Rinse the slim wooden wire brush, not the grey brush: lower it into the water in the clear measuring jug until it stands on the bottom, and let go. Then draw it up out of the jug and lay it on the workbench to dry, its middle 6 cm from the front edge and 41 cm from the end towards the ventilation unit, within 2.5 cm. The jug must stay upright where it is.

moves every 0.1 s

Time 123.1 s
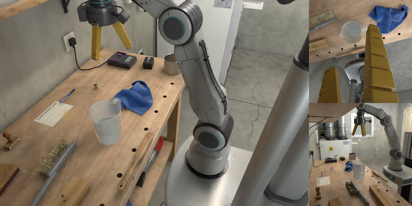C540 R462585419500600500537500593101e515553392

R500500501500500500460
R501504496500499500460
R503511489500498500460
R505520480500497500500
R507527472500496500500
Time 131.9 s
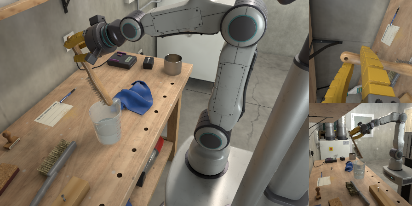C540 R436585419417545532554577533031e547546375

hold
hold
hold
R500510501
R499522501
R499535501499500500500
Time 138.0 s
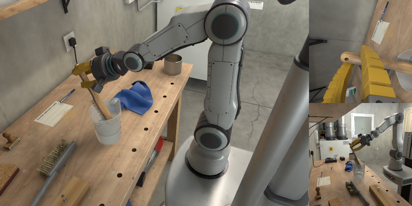C540 R436606418418547532556576532034e540546378

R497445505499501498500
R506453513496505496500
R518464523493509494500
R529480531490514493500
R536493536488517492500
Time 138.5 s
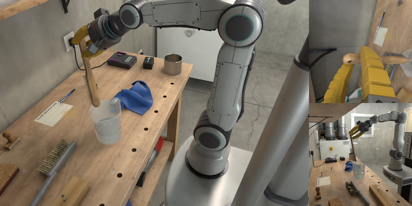C540 R442584427426557536566573517030e547546376

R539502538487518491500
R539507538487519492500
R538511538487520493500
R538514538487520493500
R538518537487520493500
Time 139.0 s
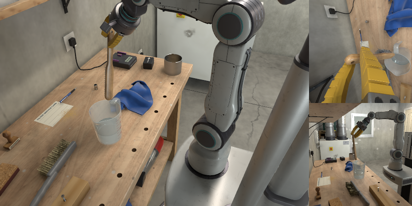C540 R462587445450576542574563475026e544546377

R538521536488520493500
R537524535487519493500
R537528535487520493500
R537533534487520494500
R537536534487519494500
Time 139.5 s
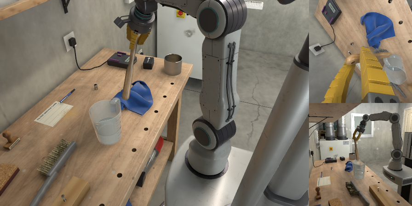C540 R481600462473590536564544437025e537547387

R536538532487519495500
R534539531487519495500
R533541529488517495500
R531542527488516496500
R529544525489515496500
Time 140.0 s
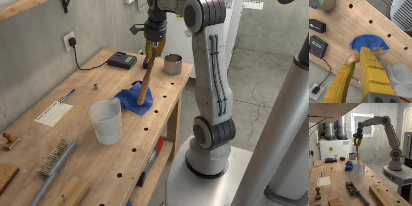C540 R498621477491598519541521411025e531552406

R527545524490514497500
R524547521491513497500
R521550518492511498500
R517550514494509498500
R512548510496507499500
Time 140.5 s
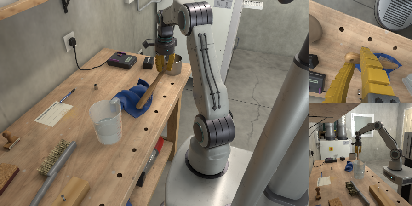C540 R511647488499600503521503402025e529564426

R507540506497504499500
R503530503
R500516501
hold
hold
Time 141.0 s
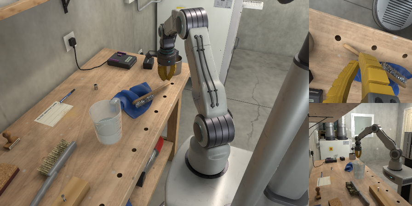C540 R513660490500600500517500401001e529569433

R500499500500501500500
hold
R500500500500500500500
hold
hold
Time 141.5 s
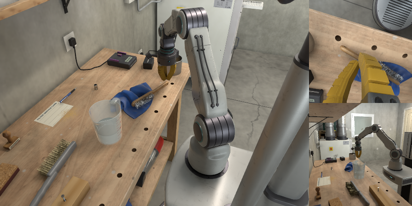C540 R513660490500600500517500401001e529569433

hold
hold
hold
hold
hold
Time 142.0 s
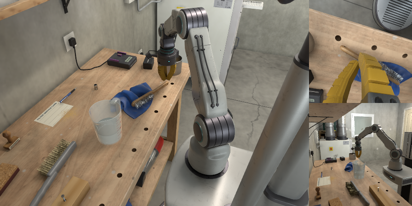C540 R513660490500600500517500401001e529569433

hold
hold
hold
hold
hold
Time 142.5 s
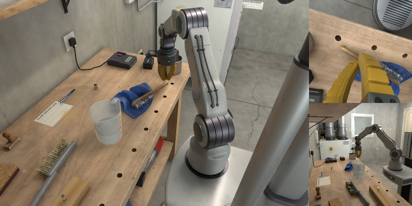C540 R513660490500600500517500401001e529569433

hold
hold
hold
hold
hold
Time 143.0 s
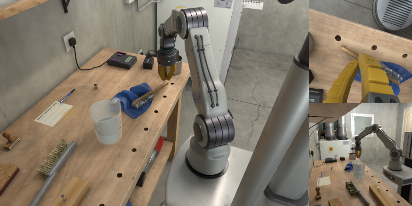C540 R513660490500600500517500401001e529569433

R498502503500503500540
R497503506500507500540
R495505508500511500540
R494507509500513500540
R494509510500513500540
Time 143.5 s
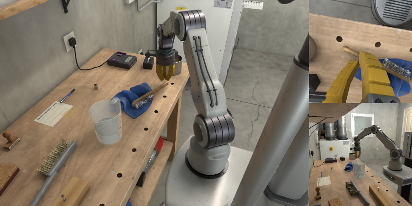C540 R511662493500600500502500400012e528572436

R494510510500513500540
R495511509500511500536
R496512507500508500500
R498512504501505500500
R499512502501503500500
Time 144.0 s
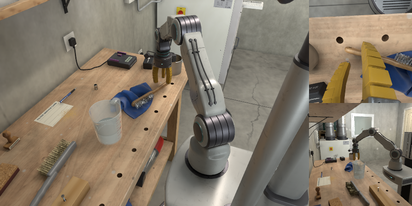C540 R509668498500600500484500401054e526578440

R499514500
R499514500
R499513500
R500511500
R500508500
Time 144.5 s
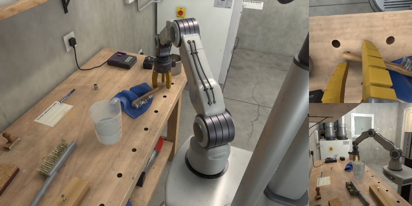C540 R509676498500600500483500401057e525581443

R500505500
R500503499
hold
hold
hold
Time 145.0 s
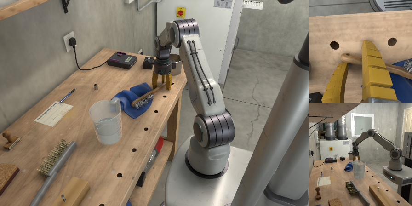C540 R509677498500600500483500401057e525582443

hold
hold
R499499499
hold
hold
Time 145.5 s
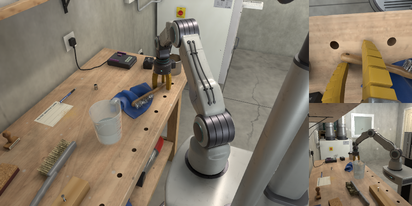C540 R509677497500600500483500401057e525581443

hold
R500500499500500500460
R500500499500500500460
R500500500500500500460
hold
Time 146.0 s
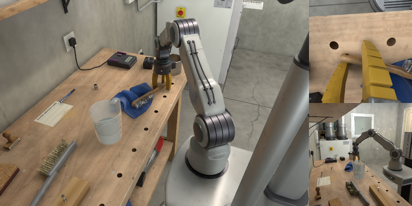C540 R509677497500600500483500401053e525581443

R500500500500500500460
R499500500500500500460
R499500499500500500463
hold
hold
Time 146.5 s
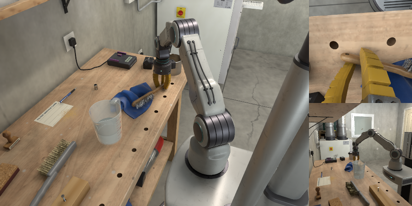C540 R509677497500600500483500401022e525581443

R500500500
hold
hold
hold
hold
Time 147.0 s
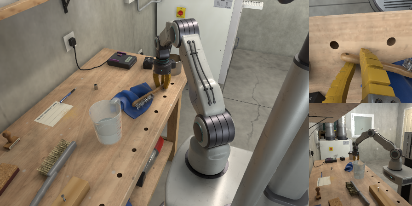C540 R509677497500600500483500401020e525581443

hold
hold
R500494500
R500486499
R500477498500497500500
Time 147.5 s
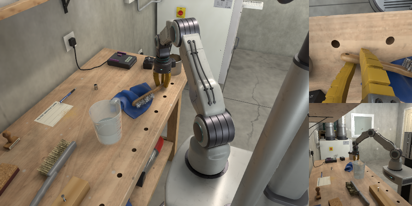C540 R509674497500600500483500401020e525580442

R501474495500494500500
R502482491500489500500
R503494488499484500500
R503501488499483500500
R503502489499484500500
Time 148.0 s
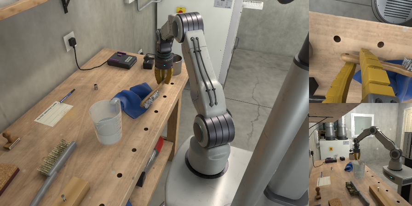C540 R510667493500600500506500400020e527574437

R502501491499488500500
R502500494499492500500
R501500496
R500500498500499500500
hold
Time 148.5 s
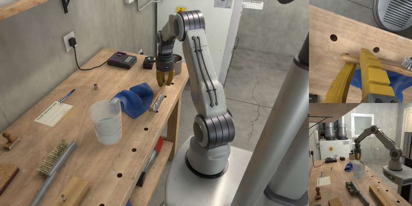C540 R511668490500600500519500402020e527572435

hold
R499506500
R499513500
R499517500
R499516501
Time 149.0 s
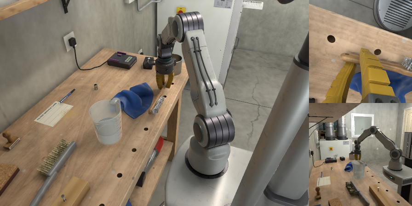C540 R511672490500600500519500402020e526574437

R499514500
R499510500
hold
R500501499
hold
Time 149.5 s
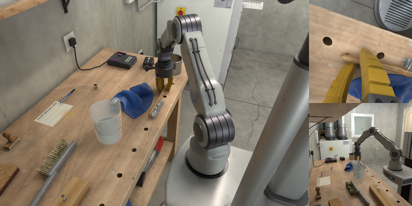C540 R510677490500600500519500402020e526576439

hold
R500501500500501500540
hold
R500501500500500500500
hold
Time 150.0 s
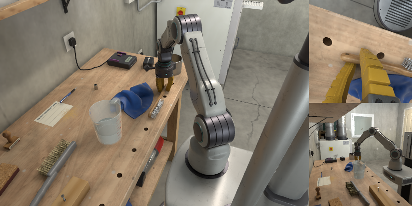C540 R510677490500600500519500402020e526576439

hold
hold
hold
hold
hold
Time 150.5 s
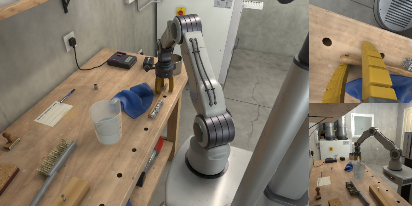C540 R511677490500600500519500402056e526576439

hold
hold
hold
R500495500
R500488500
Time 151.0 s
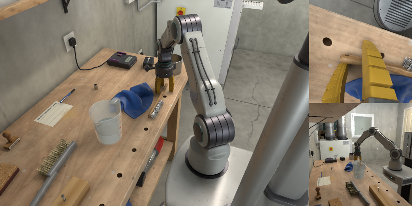C540 R511676490500600500519500402057e526576439

R499478499
R499469499
R500461500
R500454500
R500451500
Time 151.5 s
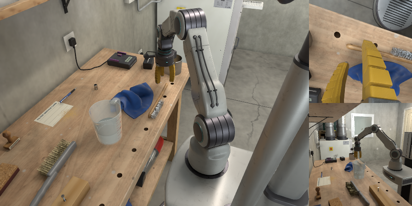C540 R511658490500600500519500402057e528569432

R499453500
R499462500
R500472500
R500483499
R500493500
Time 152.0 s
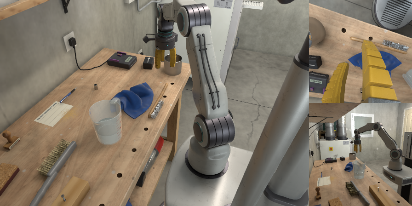C540 R511640490500600500519500402057e529565428

R499499500
hold
hold
hold
hold
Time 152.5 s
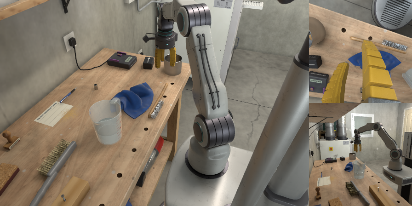C540 R510639490500600500519500402057e529565428

hold
hold
hold
hold
hold
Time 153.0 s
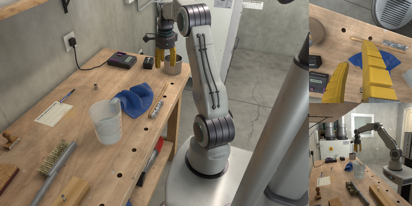C540 R510639490500600500519500402057e529565428

hold
hold
hold
hold
hold
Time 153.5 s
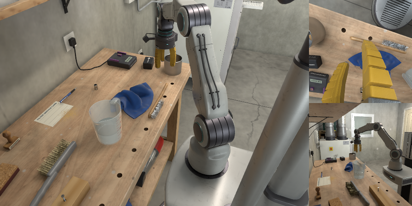C540 R510639490500600500519500402057e529565428

hold
hold
hold
hold
hold
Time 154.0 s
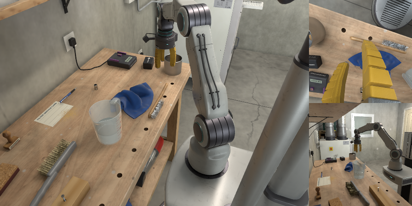C540 R510639490500600500519500402057e529565428

done
